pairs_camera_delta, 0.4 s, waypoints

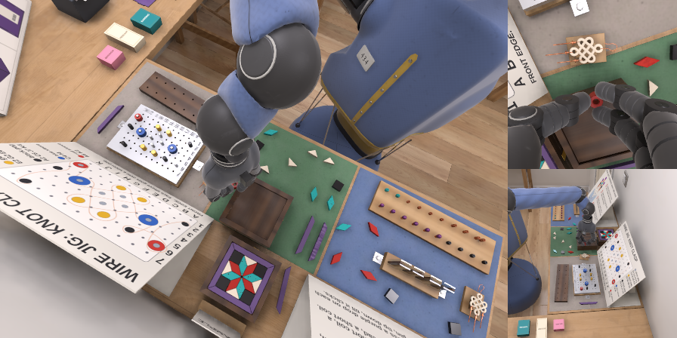R -46 34 570, -5 34 94, 77 -59 25, 2, tips 0 -13 176, 15 12 178, -15 11 178. Base. Camera 634, 6 -34 -94

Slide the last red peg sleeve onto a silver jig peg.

position x=-110 y=-45 z=+11 rotation rx=-0.3 ry=+1.3 rz=+5.4 grip=-2 thumb thumb_x=+0 thumb_y=+8 thumb_z=-3 index index_x=+0 index_y=-6 index_z=-2 middle middle_x=+0 middle_y=-5 middle_z=-2
